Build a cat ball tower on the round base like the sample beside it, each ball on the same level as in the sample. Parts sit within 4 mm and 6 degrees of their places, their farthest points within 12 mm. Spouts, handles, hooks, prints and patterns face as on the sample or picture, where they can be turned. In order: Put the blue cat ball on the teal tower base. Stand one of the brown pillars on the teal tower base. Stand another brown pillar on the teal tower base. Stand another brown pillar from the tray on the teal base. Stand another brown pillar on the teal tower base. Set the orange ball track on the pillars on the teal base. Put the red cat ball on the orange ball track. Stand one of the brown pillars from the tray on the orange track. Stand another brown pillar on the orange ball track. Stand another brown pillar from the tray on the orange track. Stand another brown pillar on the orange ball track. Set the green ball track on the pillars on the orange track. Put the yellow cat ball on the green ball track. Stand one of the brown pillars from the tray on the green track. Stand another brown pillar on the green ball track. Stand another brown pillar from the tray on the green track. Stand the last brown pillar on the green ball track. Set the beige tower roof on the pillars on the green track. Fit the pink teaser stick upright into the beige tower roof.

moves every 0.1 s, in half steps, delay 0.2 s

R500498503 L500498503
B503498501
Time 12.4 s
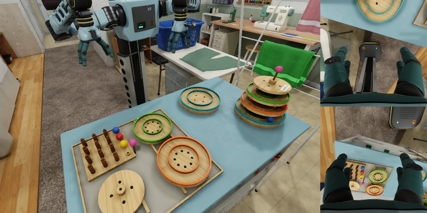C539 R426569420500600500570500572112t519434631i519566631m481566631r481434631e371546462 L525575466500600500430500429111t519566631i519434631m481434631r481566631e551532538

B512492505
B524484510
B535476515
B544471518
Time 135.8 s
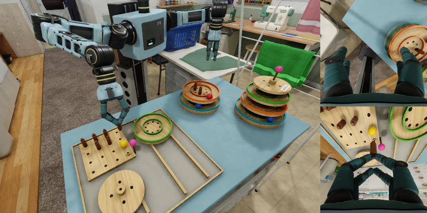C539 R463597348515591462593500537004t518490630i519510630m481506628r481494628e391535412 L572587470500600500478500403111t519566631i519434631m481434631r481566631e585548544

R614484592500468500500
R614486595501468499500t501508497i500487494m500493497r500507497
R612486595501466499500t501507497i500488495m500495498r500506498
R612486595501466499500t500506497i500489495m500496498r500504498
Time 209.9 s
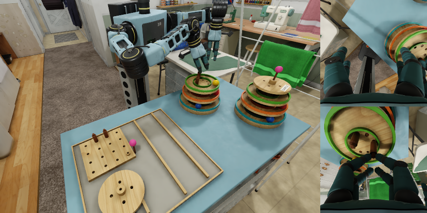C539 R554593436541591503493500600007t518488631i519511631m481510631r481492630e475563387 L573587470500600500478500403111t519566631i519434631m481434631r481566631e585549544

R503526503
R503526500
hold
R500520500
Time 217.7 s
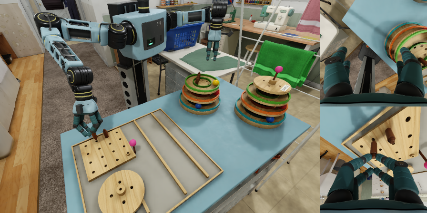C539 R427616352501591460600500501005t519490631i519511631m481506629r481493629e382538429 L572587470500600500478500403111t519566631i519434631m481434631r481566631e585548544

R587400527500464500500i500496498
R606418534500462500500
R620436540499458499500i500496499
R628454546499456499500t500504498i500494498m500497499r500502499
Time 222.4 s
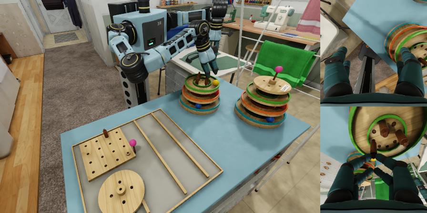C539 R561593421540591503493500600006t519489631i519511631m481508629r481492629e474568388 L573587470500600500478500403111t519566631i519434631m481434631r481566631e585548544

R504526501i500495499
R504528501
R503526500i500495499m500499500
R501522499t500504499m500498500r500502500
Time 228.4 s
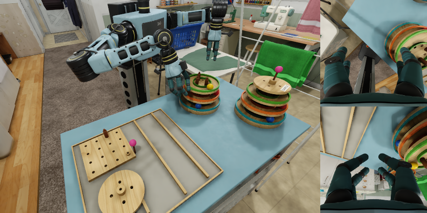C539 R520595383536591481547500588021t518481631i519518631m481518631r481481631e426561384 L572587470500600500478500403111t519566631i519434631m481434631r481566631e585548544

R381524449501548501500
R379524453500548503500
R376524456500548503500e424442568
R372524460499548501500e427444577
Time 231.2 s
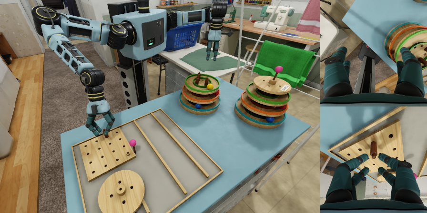C539 R437623357504592460600500510021t518481631i519518631m481518631r481481631e386532423 L572587470500600500478500403111t519566631i519434631m481434631r481566631e585548544

Rt500505500i500495500m500494500r500504500
hold
Ri500495500r500504500
Rt500504500i500495500m500496500r500504500
Rt500501500i500498500m500498500r500501500
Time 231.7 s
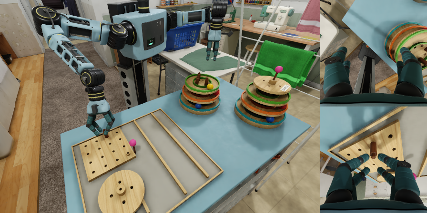C539 R437623358504592460600500510015t518485631i519516631m481515631r481484631e386532423 L572587470500600500478500403111t519566631i519434631m481434631r481566631e585548544

Rt500506498i500490496m500489496r500510497
R499496501t500502500i500499500m500499500r500503500
R500484503t500504498i500493497m500493497r500506497
R503470503t500508496i500487494m500490495r500510495
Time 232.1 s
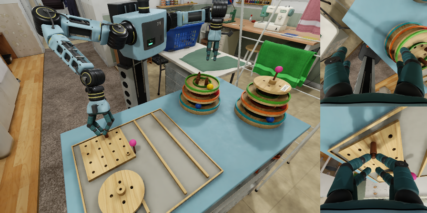C539 R437623358504592460600500510008t518488631i519512631m481511631r481487631e386532423 L572587470500600500478500403111t519566631i519434631m481434631r481566631e585548544

R515450504497498500500t500510496i500484493m500487494r500512495
R537438506499494499500t500508497i500486494m500491495r500509496e497500508
R568432510500486500500t500509497i500485493m500490495r500510496
R597434511500478500500
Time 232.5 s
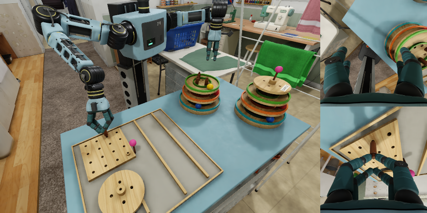C539 R438619358504591460599500510004t518490630i519510630m481505629r481493628e386531424 L572587470500600500478500403111t519566631i519434631m481434631r481566631e585548544

R619440516500472500500t500508497i500487494m500491496r500508496
R630446519500466500500t500507497i500488495m500493497r500507497
R633450525500464500500t500506497i500489495m500494497r500505497
R635454528499462499500t500506498i500490496m500495498r500504498
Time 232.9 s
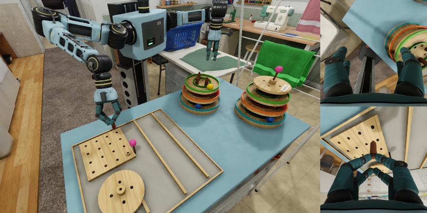C539 R451609359508591460598500520004t518490630i519510630m481505629r481493629e387533421 L572587470500600500478500403111t519566631i519434631m481434631r481566631e585548544

R635458533499460499500t500505498i500491496
R637460538499458499500t500506498i500490496r500505498
R635462542500456497500m500494497
R634462546500456497500
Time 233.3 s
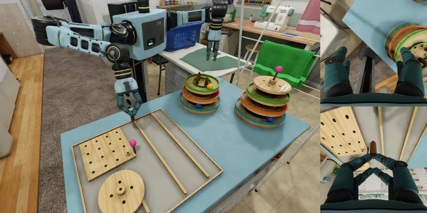C539 R473601363515591463592501540005t518489630i519510630m481505629r481493629e393538408 L572587470500600500478500403111t519566631i519434631m481434631r481566631e585548544

R632462550500456497500
R629460556499456499500
R628460560499454499500i500491496m500495498r500504498
R625460566499454499500e631564446
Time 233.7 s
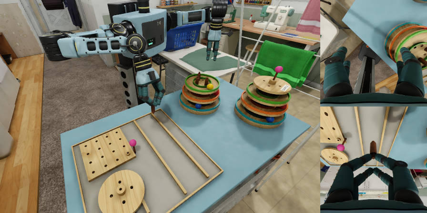C539 R496595370524591468579500561005t518489630i519510630m481505629r481493629e406549393 L572587470500600500478500403111t519566631i519434631m481434631r481566631e585548544

R623462573500454500500t500505498m500496498
R620460578500454500500
R616460583499454499500
R612460587499454499500
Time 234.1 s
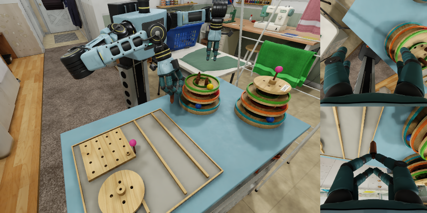C539 R516589380532592475561500579005t518489630i519510630m481505629r481492629e427561384 L572587470500600500478500403111t519566631i519434631m481434631r481566631e585548544

R607462591500456497500
R605462596500456497500
R599462602501458499500
R594462606499458499500
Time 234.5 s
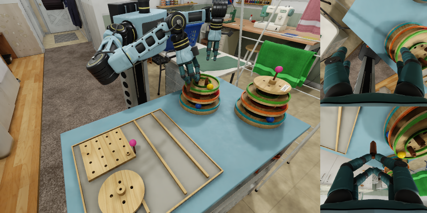C539 R535583394537592484539500592005t518489630i519510630m481505629r481492629e449565381 L573587470500600500478500403111t519566631i519434631m481434631r481566631e585548544

R587466610499460499500
R583474612499462499500
R573494607501466499500
R562516599501470499500
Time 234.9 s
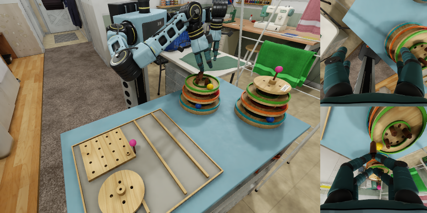C539 R552577411539592493517501599005t518489630i519510630m481505629r481492629e469563385 L573587470500600500478500403111t519566631i519434631m481434631r481566631e585548544

R545540579501476499500e542512526
R530556557500480497500
R516562534
R507560518
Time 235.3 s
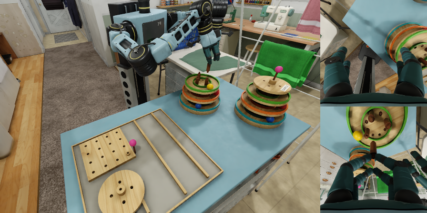C539 R563578427540592500499500600005t518489630i519510630m481505629r481492629e483562392 L573587470500600500478500403111t519566631i519434631m481434631r481566631e585548544

R501546507501498499500
R500532503
R499518501
hold
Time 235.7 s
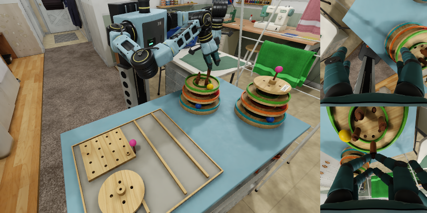C539 R565588432540591502493501600005t518489630i519510630m481505629r481492629e483566393 L573587470500600500478500403111t519566631i519434631m481434631r481566631e585548544

hold
hold
hold
R497498500
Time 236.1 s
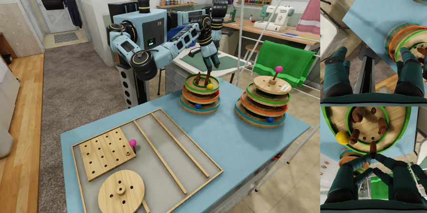C539 R565590432541591503493500600005t518489630i519510630m481505629r481492629e483568393 L573587470500600500478500403111t519566631i519434631m481434631r481566631e585548544

hold
R496498499
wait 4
R496508501
R494516503
R494522503
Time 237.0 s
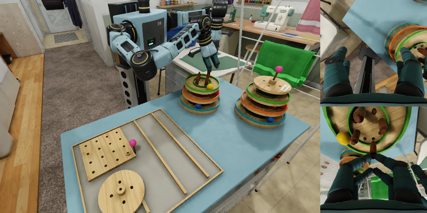C539 R565590432541591503493500600005t518489630i519510630m481505629r481492629e482568393 L573587470500600500478500403111t519566631i519434631m481434631r481566631e585548544

R496520501
R500520500
R501522499
R503524500
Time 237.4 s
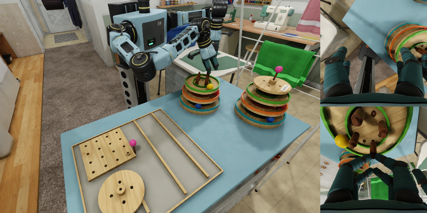C539 R565593432541591503493500600005t518489630i519510630m481505629r481492629e482569392 L573587470500600500478500403111t519566631i519434631m481434631r481566631e585548544

R503526500
R503526500t501507497i500490496m500494497r500506498
R503526500i500489496m500493496r500507497
Rt501508497i500488495m500491496r500508496
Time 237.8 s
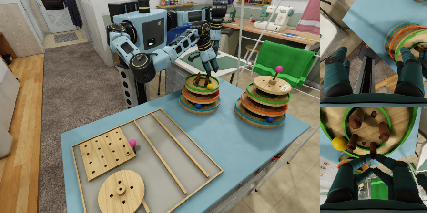C539 R565596432541591503493500600004t518489630i519510630m481505629r481492629e481571393 L572587471500600500478500403111t519566631i519434631m481434631r481566631e585548544

R501522499t500509497i500485494m500490495r500510496
Rt500511496i500483492m500488493r500512494
R501520499i500482492m500487493r500513494
R496508499
